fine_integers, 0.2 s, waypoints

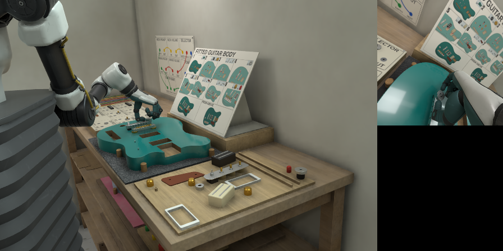R 522 -306 908, 1 0 -100, 35 -94 0, 15, tips 17 26 106, 17 68 107, 6 43 75, -10 40 66, -21 39 60. Base. Camera -728 -536 1272, 95 6 -30, 4 -100 -7
52184,-30576,90750,-30874,-5642,-96,1486,1713,2573,10635,1735,6786,10737,621,4332,7450,-955,4007,6570,-2126,3905,5971,0,0,0

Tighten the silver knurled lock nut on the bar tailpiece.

52189,-30712,90768,-30875,-5642,-97,1511,1785,2634,10640,1734,6786,10730,621,4372,7376,-959,4004,6559,-2116,3880,5988,-12,14,1
